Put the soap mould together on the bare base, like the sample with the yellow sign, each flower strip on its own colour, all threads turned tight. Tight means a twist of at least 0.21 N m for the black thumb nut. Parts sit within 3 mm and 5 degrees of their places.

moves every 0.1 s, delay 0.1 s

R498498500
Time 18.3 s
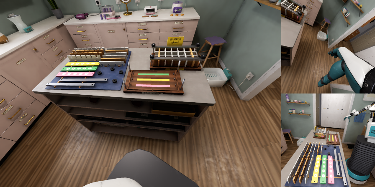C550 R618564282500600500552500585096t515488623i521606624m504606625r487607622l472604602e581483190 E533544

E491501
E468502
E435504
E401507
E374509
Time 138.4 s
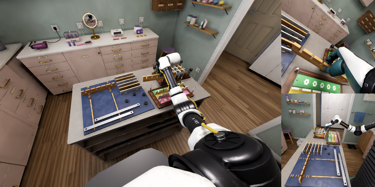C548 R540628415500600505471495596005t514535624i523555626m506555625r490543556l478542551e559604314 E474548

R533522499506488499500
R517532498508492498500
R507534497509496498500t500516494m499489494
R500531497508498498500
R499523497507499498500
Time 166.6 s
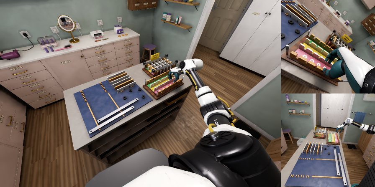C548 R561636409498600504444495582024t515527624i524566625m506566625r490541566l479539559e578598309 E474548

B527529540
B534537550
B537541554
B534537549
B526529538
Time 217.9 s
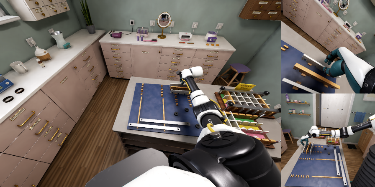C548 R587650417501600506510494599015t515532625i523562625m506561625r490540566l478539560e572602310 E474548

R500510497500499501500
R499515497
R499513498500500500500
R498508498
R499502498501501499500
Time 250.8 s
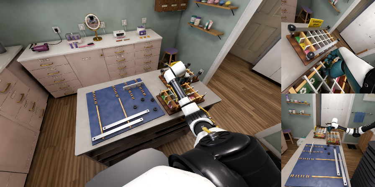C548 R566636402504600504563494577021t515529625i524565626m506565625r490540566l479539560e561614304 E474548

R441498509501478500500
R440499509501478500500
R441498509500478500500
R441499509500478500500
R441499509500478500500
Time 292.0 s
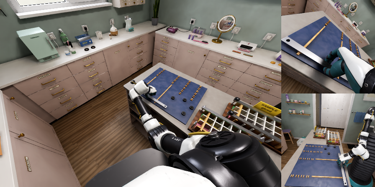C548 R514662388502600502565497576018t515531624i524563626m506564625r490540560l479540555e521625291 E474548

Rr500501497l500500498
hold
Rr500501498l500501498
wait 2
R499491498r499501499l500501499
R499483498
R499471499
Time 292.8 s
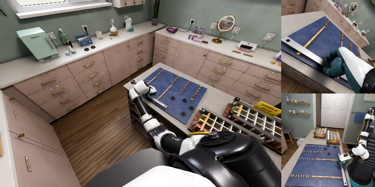C548 R514661387502600502565497576018t515531624i524563626m506564625r490541557l478541552e521625291 E474548

R500463499r500501499l500501499
R500454499
R500449499
R499454499
R499465499
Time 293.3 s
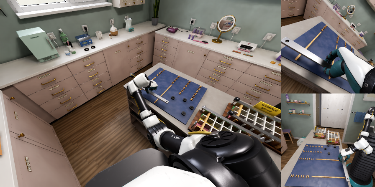C548 R514642387502600503565497576018t515531624i524563626m506564625r490542556l478542551e519622295 E474548

R499481498
hold
R500497499
R500497499
hold
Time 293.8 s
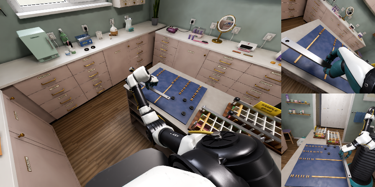C548 R514636387502600502565497576018t515531624i524563626m506564625r490542556l478542551e518621297 E474548

hold
hold
B500500495
B499499485
B498498473
B497498462
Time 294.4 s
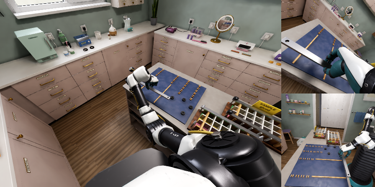C548 R515636387502600502565497576018t515531624i524563626m506564625r490542556l478542551e519621296 E474548

B497498451
B496497442
B496496434
B495496428
B495496422
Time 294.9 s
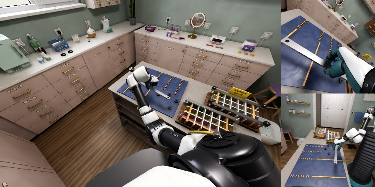C548 R515636387502600502565497576018t515531624i524563626m506564625r490542556l478542551e520621296 E474548

B494496418
B494496416
B494496416
B495496417
B495496420
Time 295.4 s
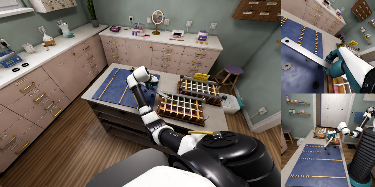C548 R514636387502600502565497576018t515531624i524563626m506564625r490542556l478542551e520621296 E474548

B495496426
B495496432
B496497439
B497497448
B498498459
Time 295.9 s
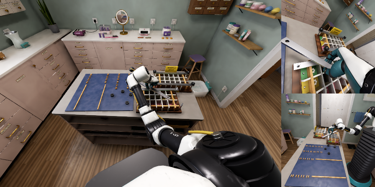C548 R514636387502600502565497576018t515531624i524563626m506564625r490542556l478542551e519621296 E474548

B498498470
B499499481
hold
hold
hold
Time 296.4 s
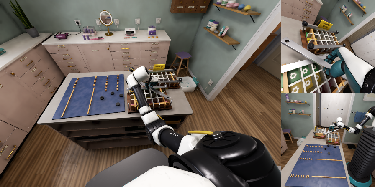C548 R514636387502600502565497576018t515531624i524563626m506564625r490542556l478542551e518621297 E474548

hold
hold
hold
R500497494500497500500
R499497489500493500500
R499497483500488500500
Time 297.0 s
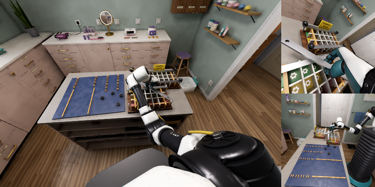C548 R515636386502600502563497578018t515531624i524563626m506564625r490542556l478542551e519622295 E474548

R500496478500484499500
R500496473499480499500
R500496469499477500500
R500496467499475500500
R501495466499474500500
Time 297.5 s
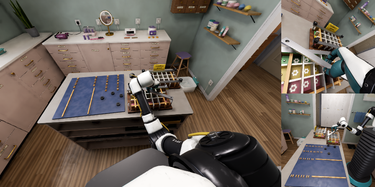C548 R515635375502600502537497593018t515531624i524563626m506564625r490542556l478542551e525629284 E474548

R500495467499475499500
R500496468499476499500
R500497471499479500500
R500498476499482500500
R499504485499489500500
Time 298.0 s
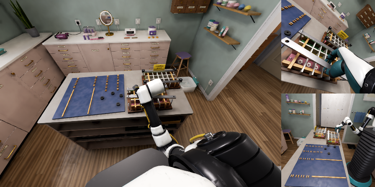C548 R515634361502600502499498600017t514531624i524563626m506564625r490542556l478542551e534633274 E474548

R499511492499494500500
R499510497
hold
hold
hold
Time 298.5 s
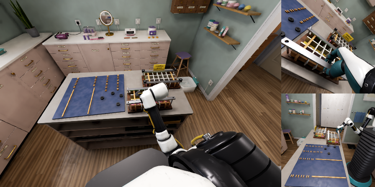C548 R515637358502600501491499600017t514531624i524563626m506564625r490542556l478542551e537634271 E474548

hold
R499499499501500499500
R498499499501501499500
R498499499501502498500
R498498499
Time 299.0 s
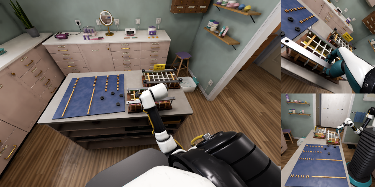C548 R515638358503600502492498600017t514531624i524563626m506564625r490542556l478542551e535634270 E474548

hold
hold
hold
Rt503513496r500501500
hold
hold
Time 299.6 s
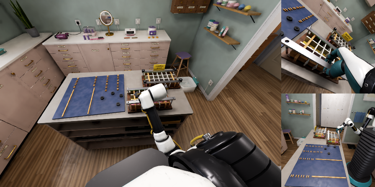C548 R515638358504600502493498600017t515531624i524563626m506563625r490543556l478542551e534634270 E474548

R499500499
R500502500
R500503501
R500502501
R499501498
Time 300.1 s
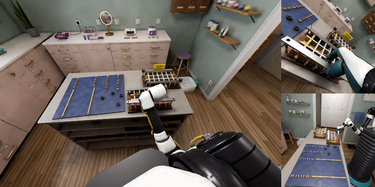C548 R515639359504600502493498600017t515531624i524563626m506563625r490543556l478542551e535634270 E474548

R498500496
R498500497
R499500501
R500502502t501513497
R500502500
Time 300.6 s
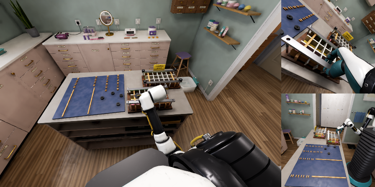C548 R515640359504600502493498600017t515531624i524563626m506563625r490543556l478542551e535634269 E474548

R499503498
R499504499499499501500
hold
R500504500499499501500
R499504500
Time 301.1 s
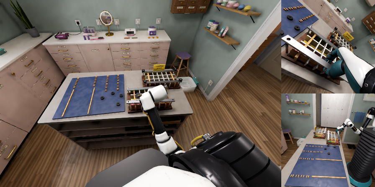C548 R515641359503600502492498600017t515531625i524563626m506563625r490543556l478542551e537634270 E474548

R499504501499498500500
R499504502
R499504502499498501500
R499505500500500501500
R499506499500501501500t500514496m500497499
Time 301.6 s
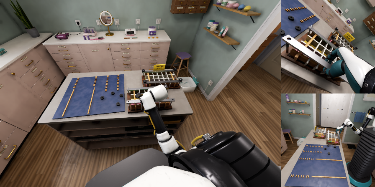C548 R515641360501600502490498599017t515530625i524562626m506562624r490543556l478542551e539634270 E474548

hold
R499504499
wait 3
R499499499
R499495499
R499491498499498498500
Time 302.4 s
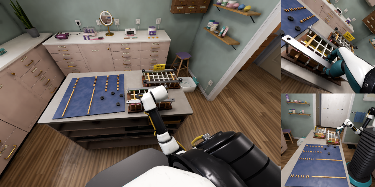C548 R515641359501600502491498600018t515530625i524563626m506563625r490543556l478542551e539634270 E474548

R499488497499497496500
R499491497499497497500
R499496498
hold
hold
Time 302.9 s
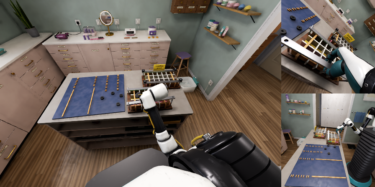C548 R515639358504600501488500599018t514531625i524563626m506564625r490543556l478542551e538634271 E474548

hold
hold
hold
R498498499500501499500
R498498499500502499500
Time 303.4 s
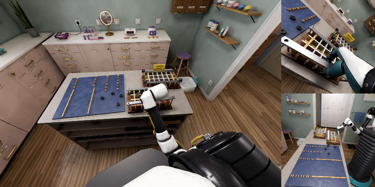C548 R515639358504600501488500599018t514531625i524563626m506564625r490543556l478542551e537634271 E474548

R498498499501502498500
R499497499501502498500
R498497499501502498500
R498498499501503499500t503513496m500495498
R499498499501503499500
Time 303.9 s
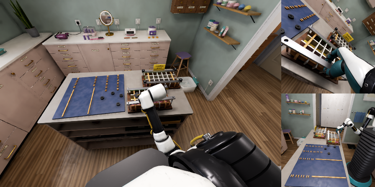C548 R515639358507600502491499600018t514531625i524563626m506564625r490543556l478542551e533634270 E474548

R499498499
R499498499500502499500
hold
hold
hold
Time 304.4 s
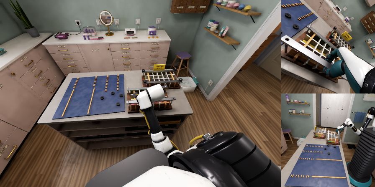C548 R515639358508600502495499600018t515531624i524563626m507564625r490543556l478542551e531634269 E474548

hold
R500496499501499500500
R500495498501498500500
R500496498501498499500
hold
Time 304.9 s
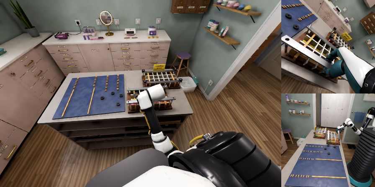C548 R515638358508600503493498600018t515531624i524563626m507564625r490543556l478542551e532634269 E474548

hold
hold
hold
R499501500500500501500
R499504500
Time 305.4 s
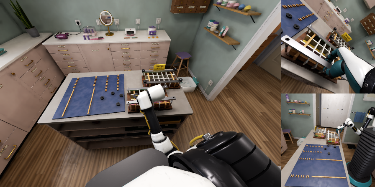C548 R515638358508600503493498600018t515531624i524563626m507564625r490543556l478542551e532634269 E474548

R500504501
R499502501
R499500499
R498500496
R499500497
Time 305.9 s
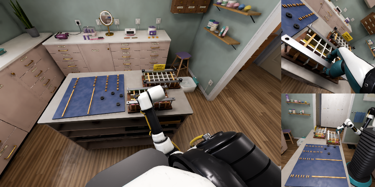C548 R515641358508600503492498600018t515531624i524563626m507564625r490543556l478542551e533634268 E474548

R499501501501500501500
R500502502
R500502500
R499501498
R499501499500500501500
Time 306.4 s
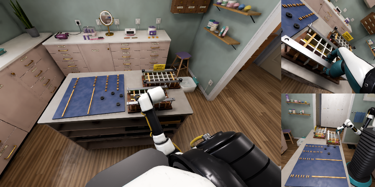C548 R515642358507600504492497600018t515531624i524563626m507564625r490543556l478542551e534634267 E474548

R499500500500499501500
R499500501
R499499501500498500500
R499499501
R499498501500499501500
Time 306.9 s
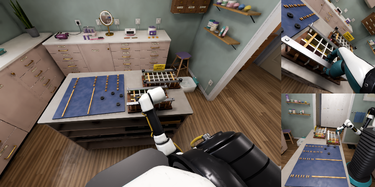C548 R515643359506600503490497600018t515531624i524563626m507564625r490543556l478542551e536634267 E474548

R499499501500499501500
R499500499500500501500
R500500498500501501500
R499500498
hold
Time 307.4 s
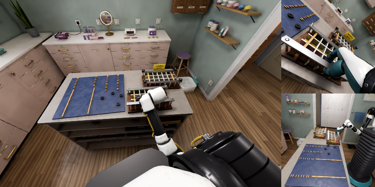C548 R515644359504600503491497600018t515531624i524563626m507564625r490543556l478542551e537634267 E474548

R499498499
hold
hold
R500501499500500501500
R500504499499500502500
R500507499
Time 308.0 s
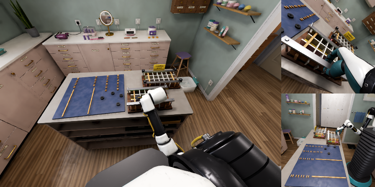C548 R515645359503600503491497600018t515531624i524563626m507564625r490543556l478542551e538635267 E474548

R499507499
R499507499
R499506499
R499504499
hold
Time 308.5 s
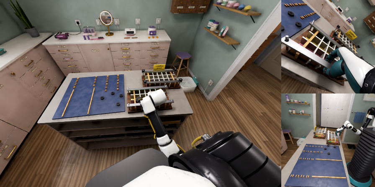C548 R515649359502600502491498600018t515531624i524563626m507564625r490543556l478542551e539635265 E474548

R499499500
hold
hold
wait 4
R499499499
hold
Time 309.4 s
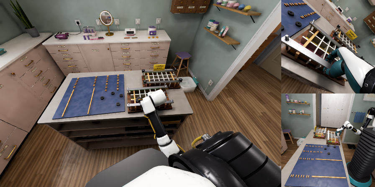C548 R515649359502600502491498600018t515531624i524563626m507564625r490543556l478542551e539635265 E474548

hold
Rt501506498i499496498m500497499
Rt500499500i500499500m500499500
R499498499t500498500i500502500m500502500
Rt500496500i500505500m500505500
